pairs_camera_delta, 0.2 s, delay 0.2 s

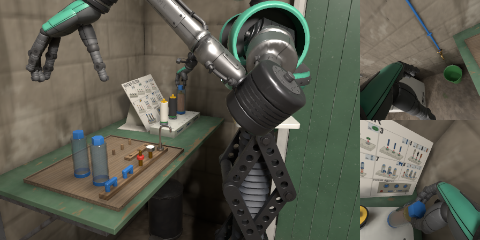R 8 -211 1747, -2 95 30, -59 -26 77, 35, tips 15 22 125, 24 72 126, 7 73 125, -10 40 66, -22 39 59. L -205 -87 535, -1 95 30, 100 3 -7, 96, tips 15 12 123, 21 -106 124, 4 -106 125, -13 -107 122, -28 -104 102. Base. Camera 542, 1 -95 -30

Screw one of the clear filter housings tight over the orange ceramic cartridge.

R: position x=+0 y=+1 z=-1 rotation rx=-0.8 ry=+34.8 rz=+10.8 grip=-18 thumb thumb_x=+2 thumb_y=+22 thumb_z=-6 index index_x=-1 index_y=-13 index_z=-3 middle middle_x=-1 middle_y=-11 middle_z=-2 ring ring_x=+0 ring_y=+0 ring_z=-5 little little_x=+1 little_y=+1 little_z=-3 | L: position x=+0 y=+0 z=+0 | base forward=+0 left=+0 turn_left=+0.0
